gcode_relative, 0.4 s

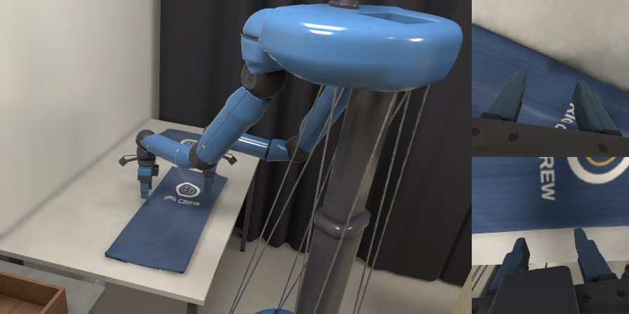R 441 53 112, 0 -1 -100, 70 -72 1, 60. L 585 250 77, -1 0 -100, 75 -67 -1, 60. Base. Camera -592 962 945, 63 -63 -45, -67 -74 10

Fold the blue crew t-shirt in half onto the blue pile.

T1 G91 G1 X-28.0 Y39.4 Z-43.9 A0.5 B0.0 C-6.0 S60.0
T2 G91 G1 X-3.3 Y-8.4 Z-23.5 A-0.4 B-0.3 C-8.8 S60.3
